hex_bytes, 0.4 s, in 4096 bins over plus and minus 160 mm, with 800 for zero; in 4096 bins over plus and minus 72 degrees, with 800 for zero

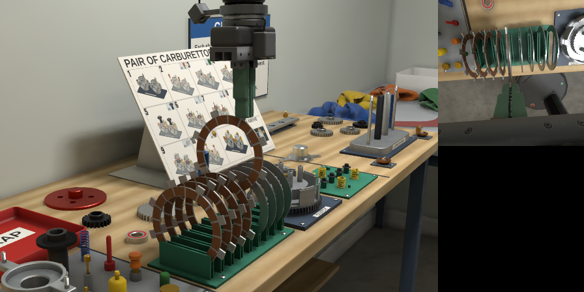R 40 169 854, 2 100 -8, 56 5 83, 2. Base. Camera 394, 0 26 97, 100 -1 0

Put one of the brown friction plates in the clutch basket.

8CBAFD639A84680882FFD800800800
